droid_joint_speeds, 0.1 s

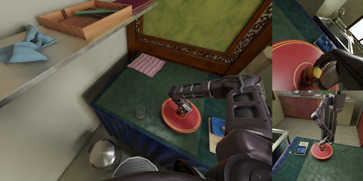R joints 80 50 -127 89 69 -81 165, 403 -368 100, 0 0 -100, -41 -91 0, 27, tips 12 18 104, 20 58 105, 4 58 105, -8 36 47, -18 35 43. Torso joints 823. Base. Camera 125 -14 723, 62 -9 -78, -15 -99 0

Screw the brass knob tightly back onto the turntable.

[0.15, 0.25, -0.38, 0.72, -1.23, 0.33, -0.62, 0.56, -0.002, -0.020, 0.000, 0.000, 0.022, 0.000, 0.000, 0.023, 0.000, 0.000, -0.001, 0.011, -0.001, 0.000, 0.010, 0.003, 0.000, 0.000, 0.00]
